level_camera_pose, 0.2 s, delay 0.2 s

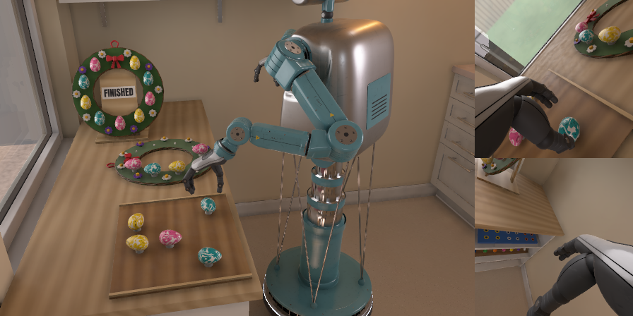R 125 517 1810, 0 100 0, -77 0 64, 96, tips 15 -12 123, 21 106 124, 4 106 125. L -101 634 1073, 0 100 0, 100 0 -3, 66, tips 15 -6 125, 24 -87 126, 7 -87 125. Base. Camera 719, 0 44 90, 100 1 0
R531629702500600500423500564096t500500500i500500500m500500500 L475659518500600500600500497066t500500500i500500500m500500500 B500500500

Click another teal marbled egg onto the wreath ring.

L476661515500600500600500504066
